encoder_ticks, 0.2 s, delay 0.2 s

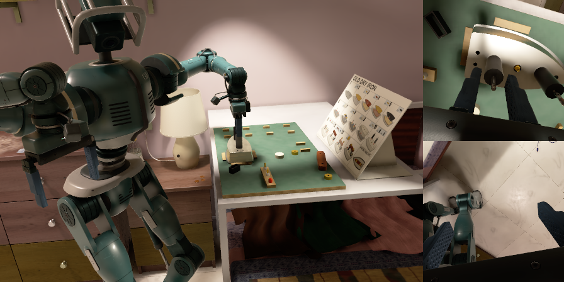R joints 10 107 10 123 -65 97 -145, 307 -370 275, 0 0 -100, 0 -100 0, 110. L joints 80 99 -82 138 -91 87 -103, 266 364 127, 0 0 -100, -61 79 0, 32. Torso joints 387. Base. Camera 901 -714 603, -53 76 -38, 83 56 -6
2159,3263,2167,3451,1310,3154,398,110,2957,3176,1110,3623,1013,3038,874,32,387,0,0,2048

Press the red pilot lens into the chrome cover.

2156,3264,2168,3449,1310,3153,397,110,3000,3043,1202,3563,1094,3154,1062,32,387,0,0,2048
